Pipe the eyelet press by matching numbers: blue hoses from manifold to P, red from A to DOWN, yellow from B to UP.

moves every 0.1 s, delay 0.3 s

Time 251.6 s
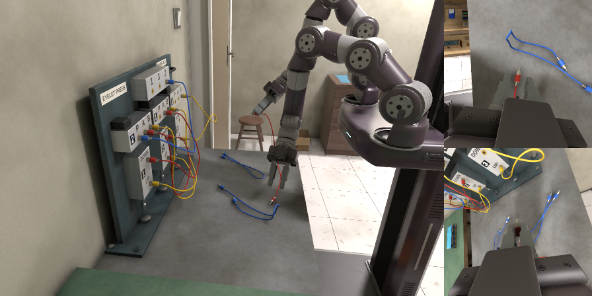C525 R531595534431567471513550586012e595492547 L542639468472577443411501545029e567527493

L501505500
hold
hold
hold
L501503500501500500471
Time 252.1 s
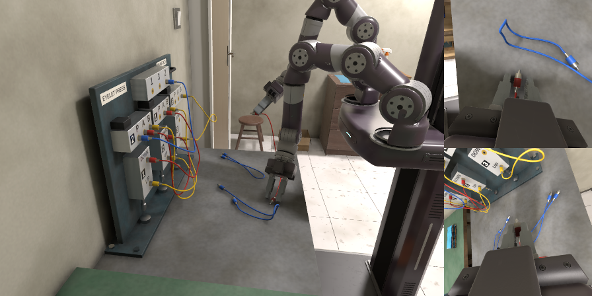C525 R531595534431567471512550586012e595492547 L540648465469576443412501548029e564536494

hold
L501503499500500499500
hold
R498499498499500500500 L501500498
R487501492496500501500 L501488498
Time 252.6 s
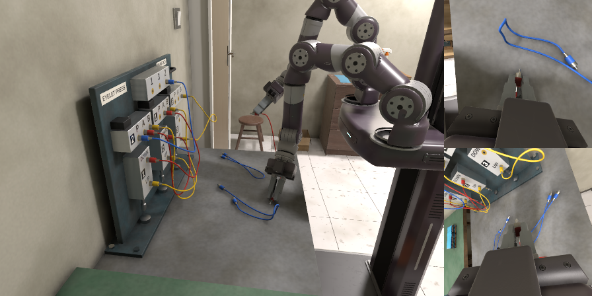C525 R531595534431567471513550586012e595492547 L540648466469576443412499548013e564536494

R475502485492499501500 L499472500502501499500
R462503477484499503500 L491458510506503499500
R452503472477500504500 L483451521511505498500
R446503471472501505500 L476451530515508498500
R445502474470500505500 L471454534518511499500
